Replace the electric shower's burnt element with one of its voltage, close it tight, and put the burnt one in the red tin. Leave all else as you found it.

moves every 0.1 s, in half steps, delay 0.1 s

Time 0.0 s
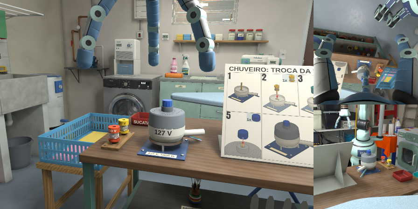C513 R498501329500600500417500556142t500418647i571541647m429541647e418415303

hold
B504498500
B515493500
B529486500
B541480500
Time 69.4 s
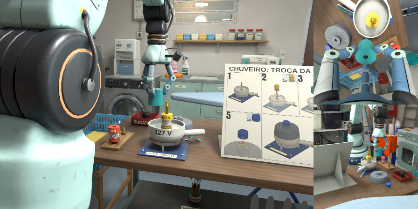C513 R502525429500600501403500476044t500470646i526516646m474514646e481421352

R533454440
R527484455
R518514471
R508546489
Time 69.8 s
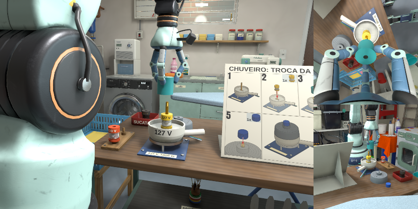C513 R509518418500600500403500476044t500470646i526516646m474514646e479418344

R502566496
R500562500
R500544500
R500522500
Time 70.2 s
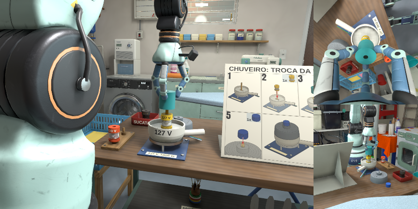C513 R509530417500600500403500476044t500470646i526516646m474514646e482420349

hold
hold
hold
R500510500
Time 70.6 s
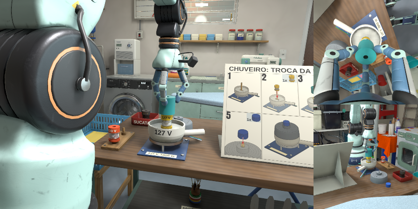C513 R509532417500600500403500476044t500470646i526516646m474514646e482420350

R500520500
R500526500
R500526500
R500532500
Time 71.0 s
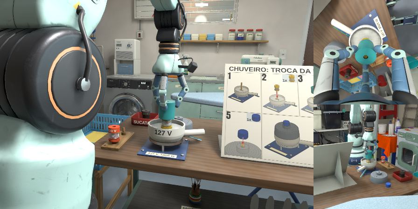C513 R509537417500600500403500476044t500470646i526516646m474514646e483421353

R500538500
R500530500i488490495
R500520500
hold
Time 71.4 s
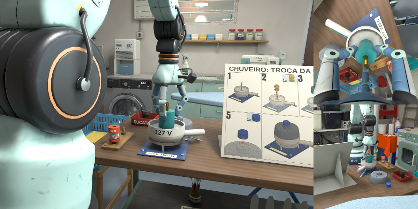C513 R509543417500600500403500476044t500470646i527515646m475514646e485423356

R500502500
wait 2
R500500500t500506498i493496498m506496498
R500498500t500501500i499500500m501500500
Rt500498500i502501500m498501500
R500494500t500496500i504502500m496502500
R500480500t500492500i506503500m493504500
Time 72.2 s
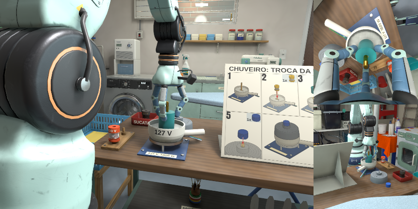C513 R509543417500600500403500476048t500468647i529516647m473516646e484423356

R500464500t500493500i506503500m493504500
R500442500i503502500m495503500
R501426503t500499500
R507434517
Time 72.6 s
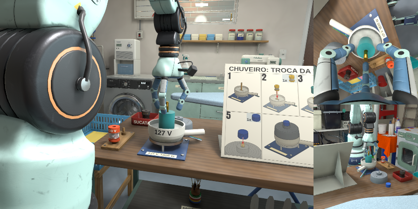C513 R509533417500600500403500476062t500461647i534519647m466519646e482420350

R512456536
R520488559
R527514576
R528534582
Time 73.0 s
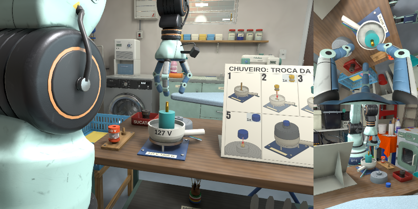C513 R513526427500600500403500476062t500461647i534519647m466520646e485424358

R526544581
R527552579
R527556576
R523558570
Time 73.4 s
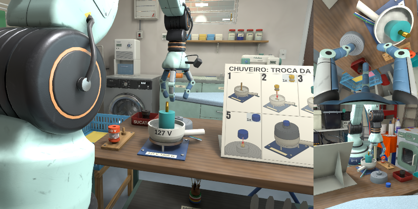C513 R519536444500600499403499476062t500461647i534519647m466520646e491435374

R520558559
R514548542
R509534525
R504516509
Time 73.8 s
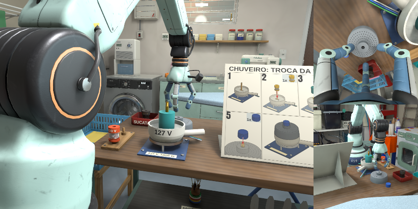C513 R522548456500600499403499476062t500461647i534519647m466520646e495445384

hold
R500500500
hold
R500502500t500505500i496498500m504498500
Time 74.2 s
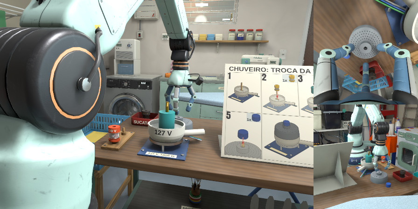C513 R523549456500600500403500476062t500461647i534519647m466520646e495446384

R500512500
R500524500t500505500i496498500m504498500
R500532500t500505500i496498500m504498500
R500532500t500505500i496498500m504498500
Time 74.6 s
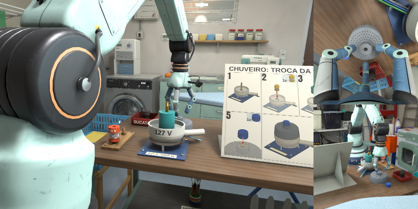C513 R523553456500600500403500476053t500466647i530517647m470518646e495447386

R500524500t500505500i496498500m504498500
R500514500t500505500i496498500m504498500
R500506500t500505500i496498500m504498500
Rt500505500i496498500m504498500
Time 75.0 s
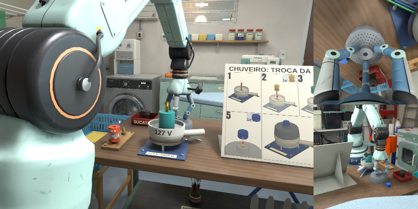C513 R523557456500600500403500476042t500473647i526515647m474515646e496449387

Rt500505500i496497500m504497500
Rt500505500i496497500m504497500
Rt500501500i499499500m504497500
Rt500499500m504498500
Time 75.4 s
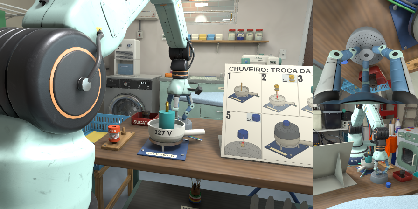C513 R523557456500600500403500476033t500477647i522513647m478512646e496449387

Rt500502499i498498499m501500500
Rt500509497i490494496m507496497
Rt500514495i484491493m512493494
R500496500m513492493
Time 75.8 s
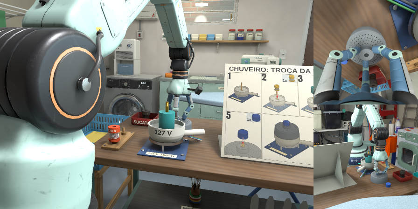C513 R523557456500600500403500476030t500478647i521513647m480512646e496449387

R501482498
R498464495
R493440480t500511495m512493494
R487420465i485490493m513492494
